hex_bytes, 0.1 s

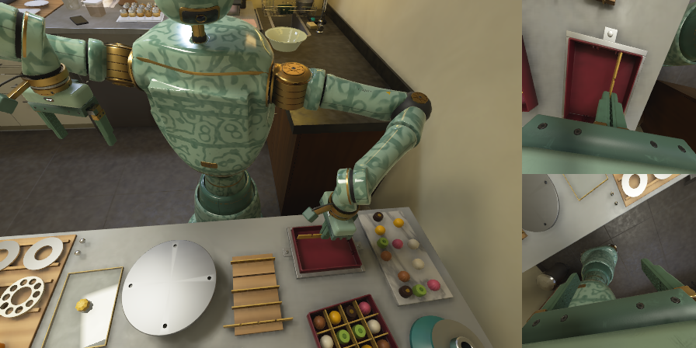R -381 375 429, 1 100 0, -99 1 15, 110. L 202 600 316, -5 100 0, -10 0 99, 2. Base. Camera 659, 3 75 66, 100 -4 0

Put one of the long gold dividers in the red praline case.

8008008008008008000007F97FC819800800800FFF800800800
